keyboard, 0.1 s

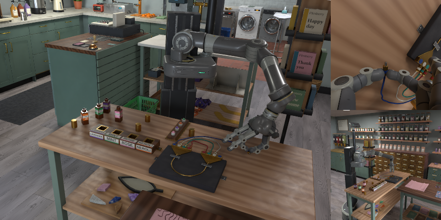R 394 689 1089, -37 93 -7, -92 -37 -15, 3, tips 0 -15 159, 30 104 172, 0 11 160, -30 108 170. Base. Camera 746, 2 42 91, 100 -5 0

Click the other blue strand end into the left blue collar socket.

> a12 w3 e4 j2 x3 thumb 0 1 -1 index 0 -1 1 middle 0 -2 -1 ring 0 -2 1
